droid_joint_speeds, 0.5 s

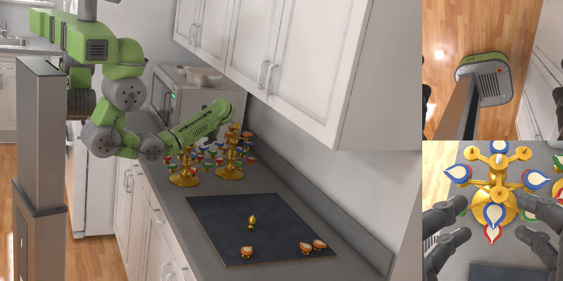R joints 3 -24 85 58 95 -133 72, 495 -42 233, 13 69 -71, 99 -15 4, 46, tips 18 -31 147, 18 31 147, -18 31 147, -18 -31 146. L joints 76 -40 93 59 122 146 -147, 163 532 127, 0 0 -100, 98 -21 0, 126, tips 18 74 147, 18 -74 147, -18 -74 147, -18 74 147. Torso joints 835. Base. Camera -549 -1490 893, 57 74 -35, 81 -57 13

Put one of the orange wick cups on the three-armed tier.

[0.39, 0.00, 0.02, -0.08, -0.23, -0.30, 0.01, 0.64, 0.000, 0.000, 0.000, 0.000, 0.000, 0.000, 0.000, 0.000, 0.000, 0.000, 0.000, 0.000, 0.01, -0.01, 0.02, 0.00, -0.01, 0.01, -0.01, 0.00, 0.000, 0.000, 0.000, 0.000, 0.000, 0.000, 0.000, 0.000, 0.000, 0.000, 0.000, 0.000, -0.003, 0.000, 0.000, 0.000]
